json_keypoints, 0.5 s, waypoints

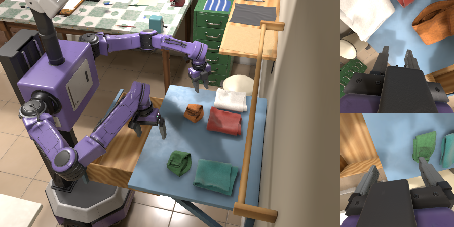R 493 -152 911, 14 0 -99, 99 -2 14, 94. L 625 226 866, 10 4 -99, -75 -65 -10, 39. Base. Camera 808 -971 1865, -20 69 -70, 97 25 -3
{"right": {"points": [476.2, -151.5, 1029.7, 436.7, -150.8, 902.9, 549.5, -152.8, 918.9]}, "left": {"points": [613.2, 220.9, 985.4, 603.0, 206.8, 863.1, 647.3, 245.1, 869.1]}, "base": [0.0, 0.0, 0.000]}

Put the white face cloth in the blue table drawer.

{"right": {"points": [476.3, -151.4, 1029.8, 436.8, -150.7, 903.0, 549.5, -152.7, 919.0]}, "left": {"points": [647.2, 238.3, 969.9, 639.8, 235.5, 845.7, 703.3, 247.0, 859.2]}}
